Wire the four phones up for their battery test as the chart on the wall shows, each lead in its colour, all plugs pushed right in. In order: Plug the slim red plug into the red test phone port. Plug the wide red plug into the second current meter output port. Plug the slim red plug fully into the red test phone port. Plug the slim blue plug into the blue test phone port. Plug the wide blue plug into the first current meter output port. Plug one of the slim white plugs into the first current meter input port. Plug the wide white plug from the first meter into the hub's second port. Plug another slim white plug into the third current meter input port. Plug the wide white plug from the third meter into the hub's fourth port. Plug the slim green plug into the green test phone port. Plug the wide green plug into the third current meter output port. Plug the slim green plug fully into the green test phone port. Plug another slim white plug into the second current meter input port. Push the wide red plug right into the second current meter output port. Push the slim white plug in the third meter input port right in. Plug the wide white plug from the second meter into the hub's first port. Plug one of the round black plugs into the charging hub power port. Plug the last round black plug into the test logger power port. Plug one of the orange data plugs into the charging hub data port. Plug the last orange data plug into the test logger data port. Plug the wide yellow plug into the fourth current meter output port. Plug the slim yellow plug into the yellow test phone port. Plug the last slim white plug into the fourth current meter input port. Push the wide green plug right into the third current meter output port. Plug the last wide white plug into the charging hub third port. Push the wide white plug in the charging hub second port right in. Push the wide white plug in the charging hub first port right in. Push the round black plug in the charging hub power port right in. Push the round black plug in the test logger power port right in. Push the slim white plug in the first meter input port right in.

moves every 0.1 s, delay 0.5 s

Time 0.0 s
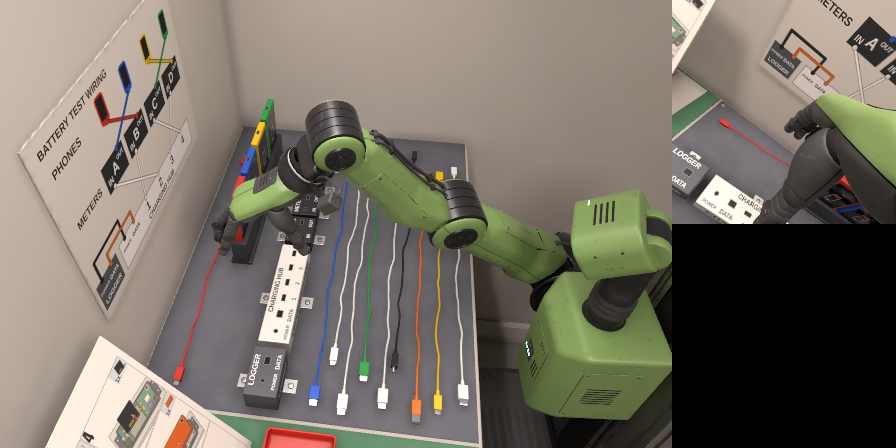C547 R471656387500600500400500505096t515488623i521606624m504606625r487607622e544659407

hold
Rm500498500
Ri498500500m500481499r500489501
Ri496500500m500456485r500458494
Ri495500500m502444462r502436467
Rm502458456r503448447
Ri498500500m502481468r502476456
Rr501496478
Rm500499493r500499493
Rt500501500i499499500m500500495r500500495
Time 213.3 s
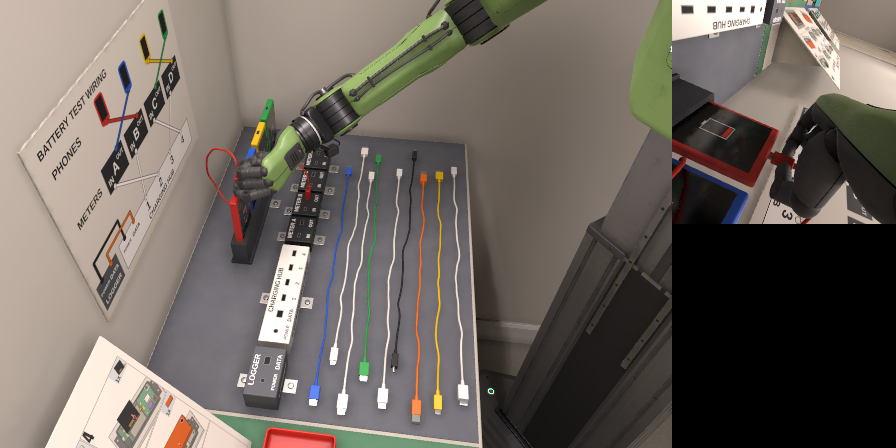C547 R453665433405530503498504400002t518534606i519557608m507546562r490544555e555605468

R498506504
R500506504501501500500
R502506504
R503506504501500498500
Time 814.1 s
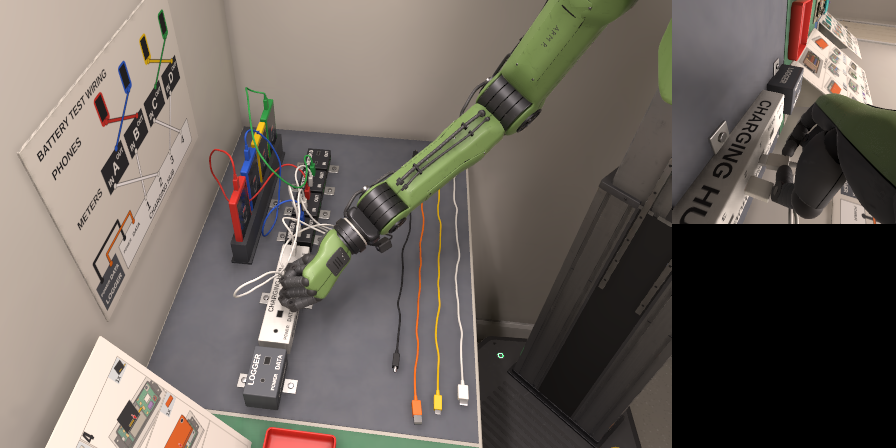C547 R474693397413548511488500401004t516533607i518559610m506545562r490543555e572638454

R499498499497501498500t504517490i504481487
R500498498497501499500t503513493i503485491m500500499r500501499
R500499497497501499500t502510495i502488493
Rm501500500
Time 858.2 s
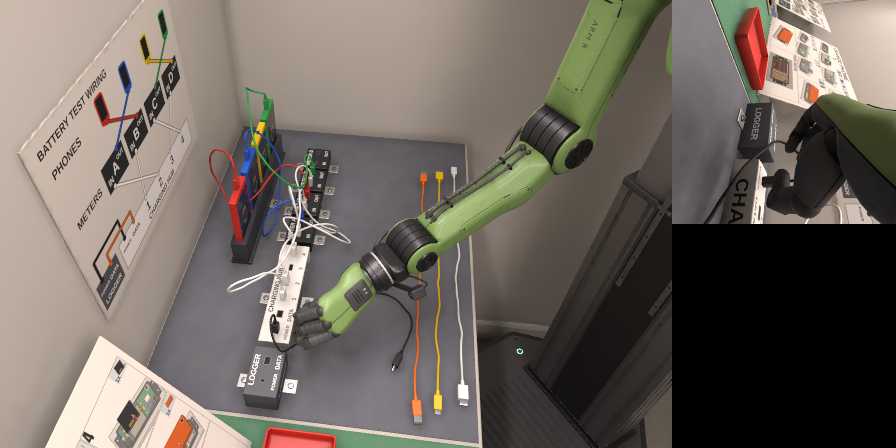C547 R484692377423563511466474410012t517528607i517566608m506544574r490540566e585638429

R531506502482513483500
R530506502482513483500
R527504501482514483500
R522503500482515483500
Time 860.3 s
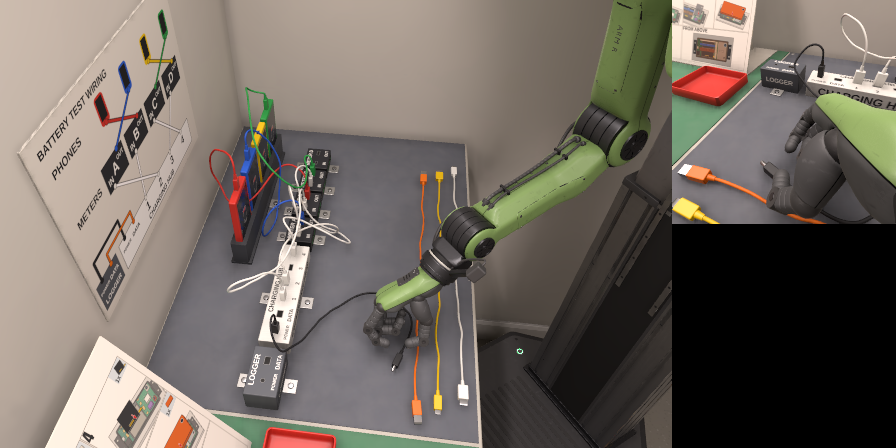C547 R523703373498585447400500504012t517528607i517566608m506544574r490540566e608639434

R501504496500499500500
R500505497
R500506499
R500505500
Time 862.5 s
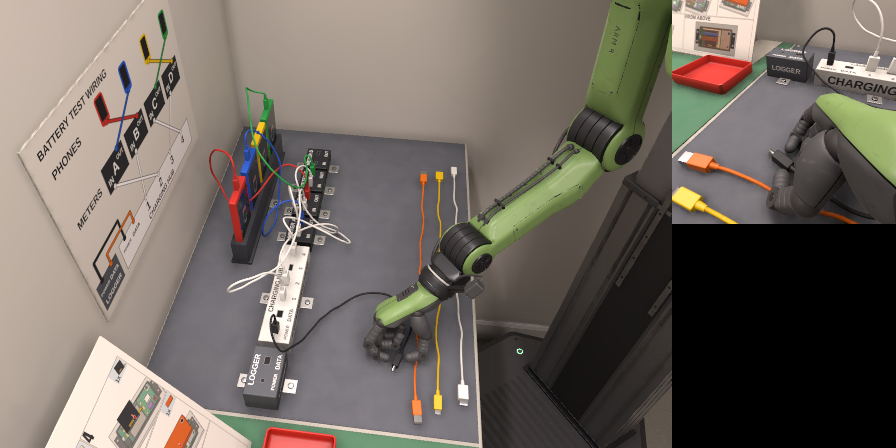C547 R523709370499584447400500503012t517528607i518566608m506544574r490540566e605639431

Rt500503498i500496498
Rt501511495i502490494m500500498r500500498
Rt502517490i504484489m500500497r500500497
Rt502514493i503486492m500500497
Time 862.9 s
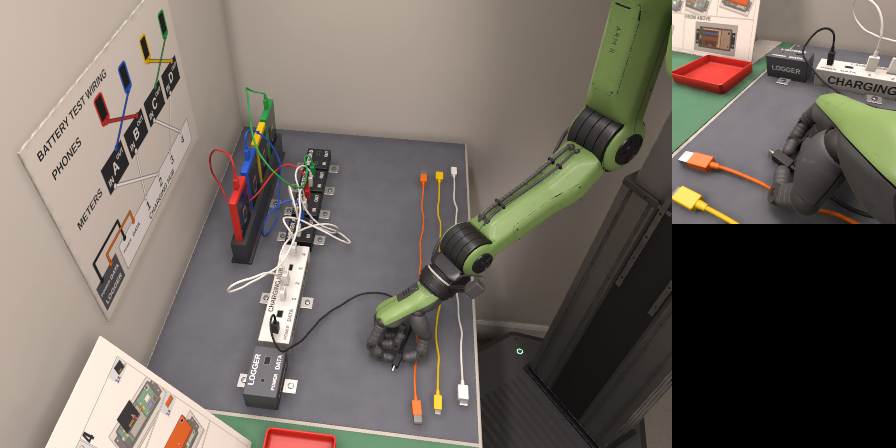C547 R523709370499584447400500503005t518532607i519559608m506544574r490540566e605639431

Rt501509496i502490495m500500497r500500497
Ri502491495m500500497r500500497
Rm500500497
Rm500500497r500500497
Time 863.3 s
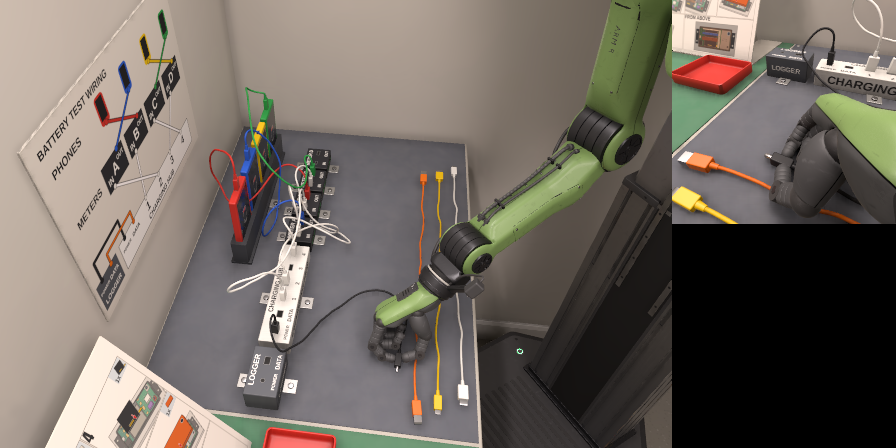C547 R523709370499584447400500503001t518534606i519556608m506543573r490540566e605639431

hold
Rm500500497r500501497
R496496501501499502500
R489488503502497506500m500500497r500501498
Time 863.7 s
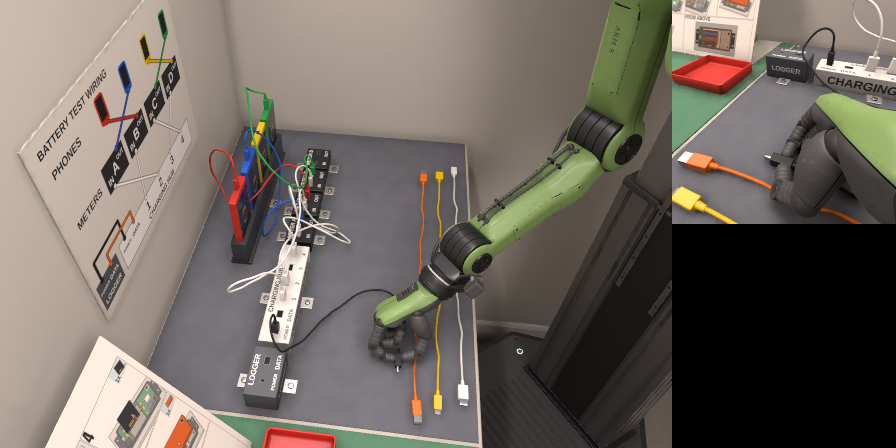C547 R523709370498584447400500503001t518534606i519556609m506544569r490540562e605639431

R483484503506493510500
R480486501511488514500
R480488494515484515500m500501499r500501499
R481489486516482515500
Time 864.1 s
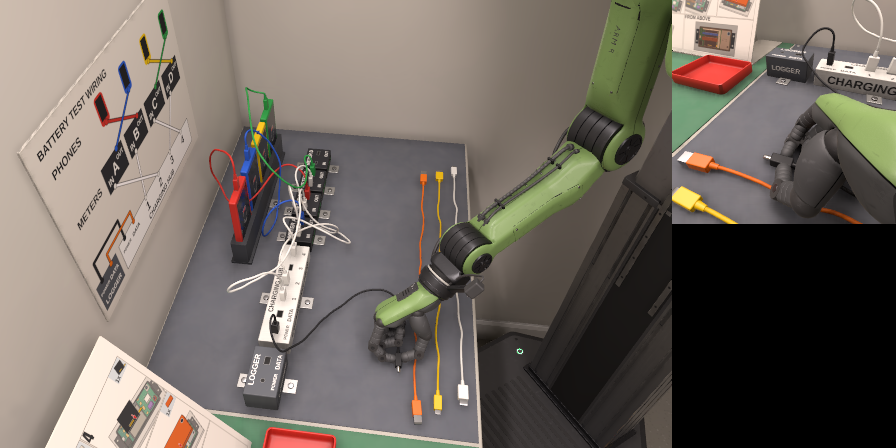C547 R523709370498585447400500503000t518534606i519556609m506544566r490541558e605639431

R482488479516482514500r500501499
R480486477516482514500r500501499
R478486481516483514500
R476487488517483515500
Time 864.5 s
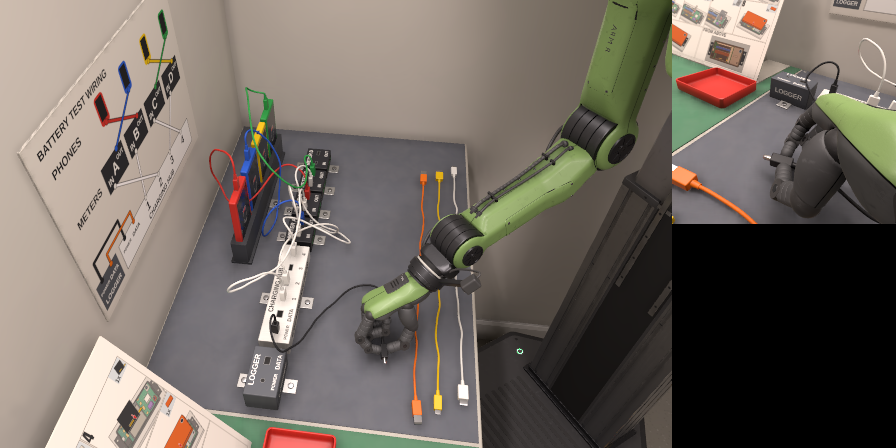C547 R516703371490589456402484488000t518534606i519556609m506544563r490541557e603640432

R476490495518484515500
R476491500518485515500
R477493502518485515500t501510495i501490494
R479494503519485515500t501509496
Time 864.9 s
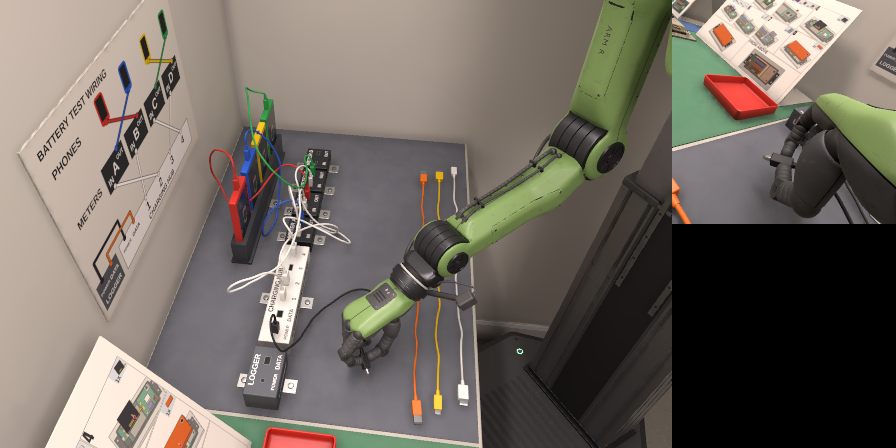C547 R507698364480595475414471458001t518534606i519556609m506545563r490543556e596639426

R481494502519485515500
R483494500518485516500
R486494496518485516500
R489493492518485516500
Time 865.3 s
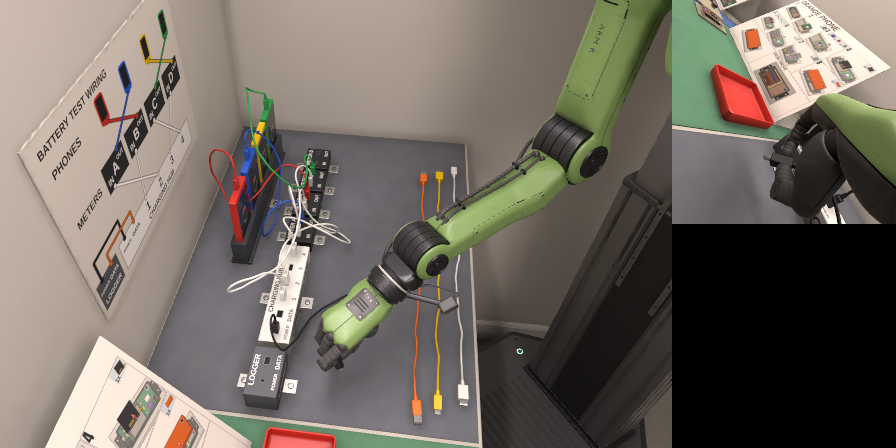C547 R496694363463593494434469432001t518534606i519556609m506545563r490543555e588638422

R491492486517485516500
R493493481517485516500
R492494481515487513500
R490498487511491508500
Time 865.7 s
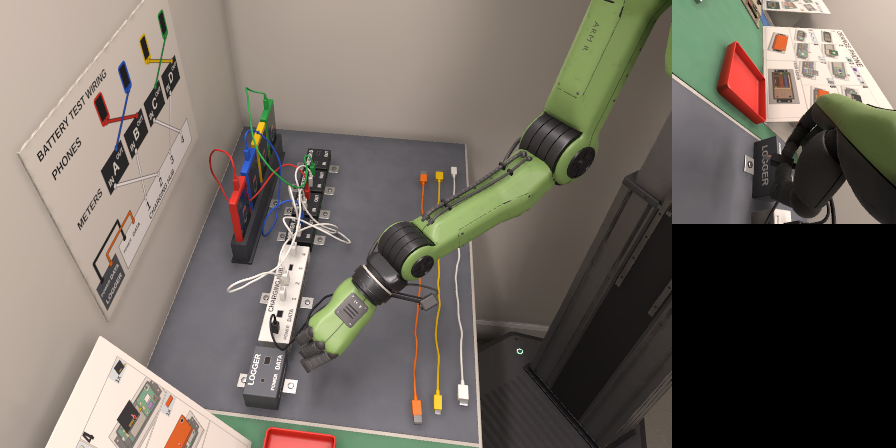C547 R487691364442581508458478412001t517534607i518556609m506545563r490543555e583636420

R490500494507495504500
hold
hold
hold
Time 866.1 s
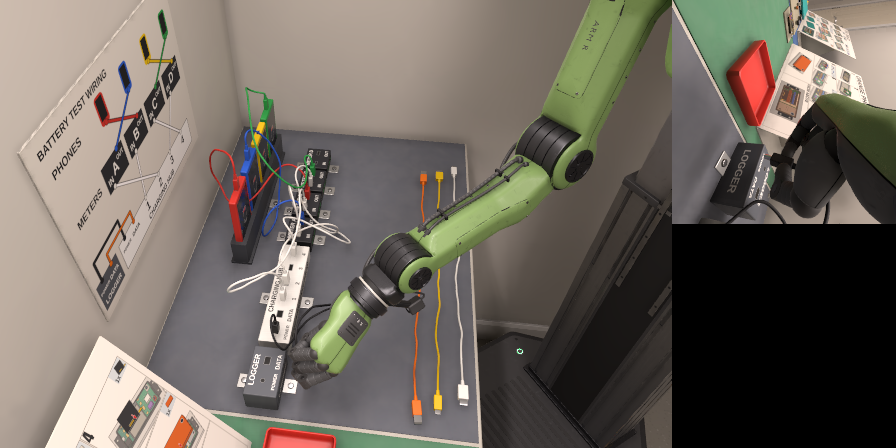C547 R482687357423563511482495402001t517534607i518556609m506545563r490543555e580635416

hold
hold
hold
hold
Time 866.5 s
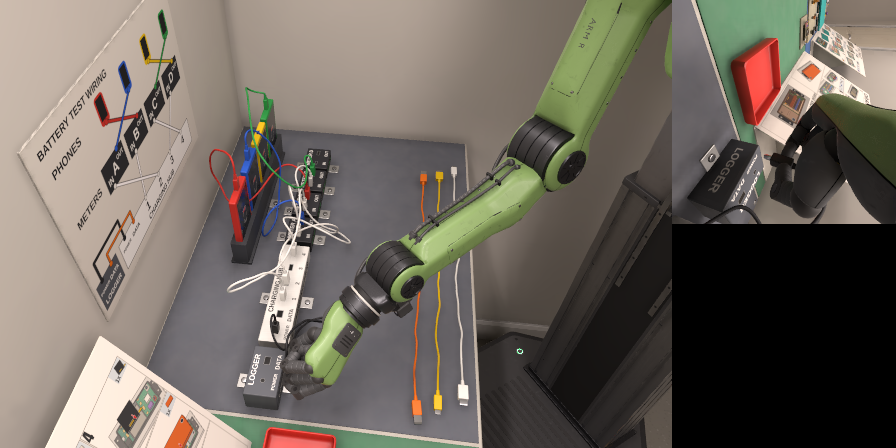C547 R479687355419557511488503401001t517534607i518556609m506545563r490543555e576633413

R493505500502499501500
R487510499503499501500
R485510499503499500500
R487508500t501510495
R489504501500501500500
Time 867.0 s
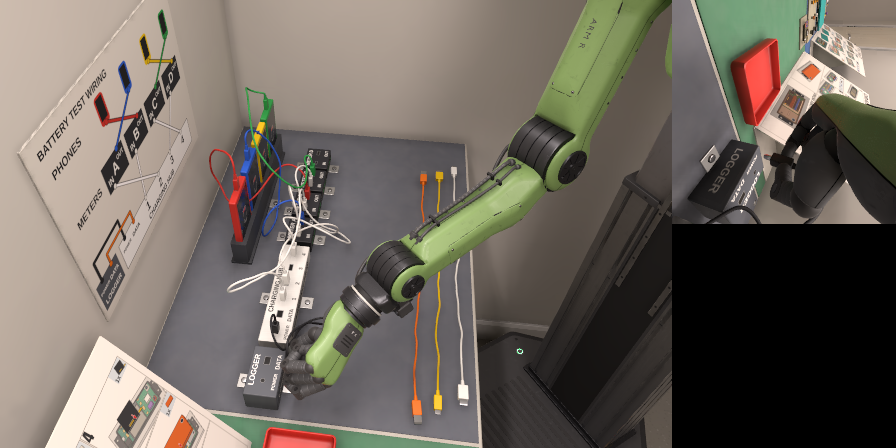C547 R479687355419558511488503401001t517534607i518556609m506545563r490543555e576633413

R491502501500501500500
R491500501
R490499501
R492500501
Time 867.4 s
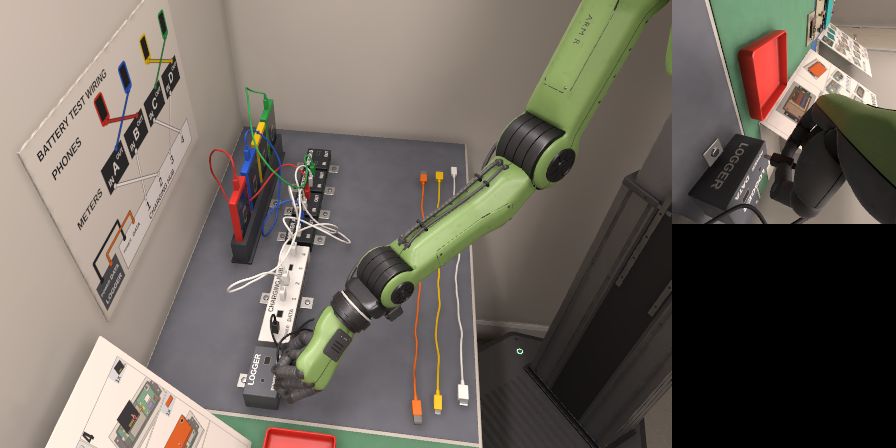C547 R475690355418557512489506401001t517534607i518556609m506545563r490543555e570630411

R494500500500500500500
hold
R499499500500500500500
R500500500
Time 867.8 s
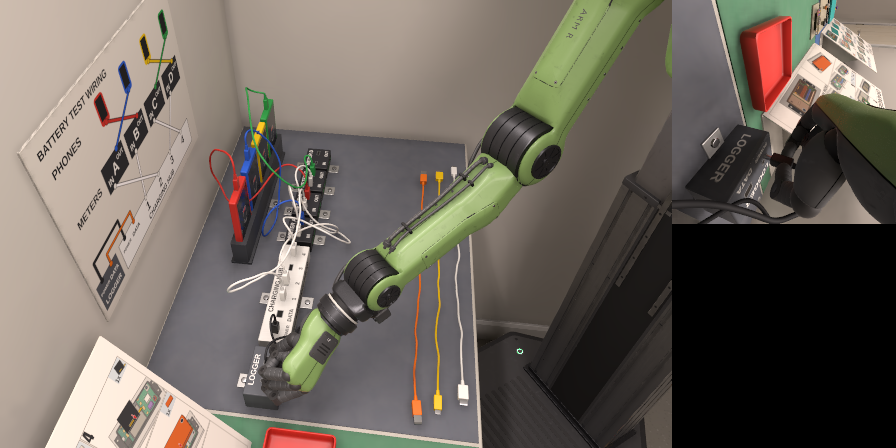C547 R470691355418556514488507401001t517534606i518556609m506545563r490543555e564627410

hold
hold
R501500500499501500500
R502500500497501501500
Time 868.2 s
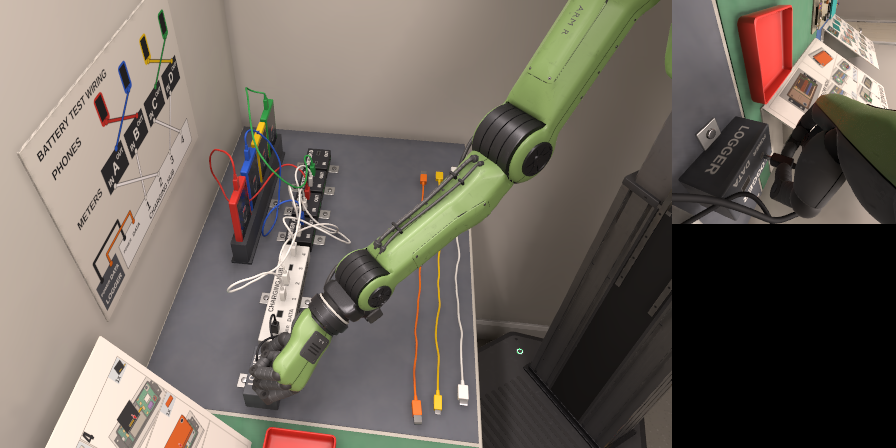C547 R467691356419556514488507401001t517534606i518556609m506545563r490543555e561626409

R502501500
hold
R500501500
R500502500
R499501500
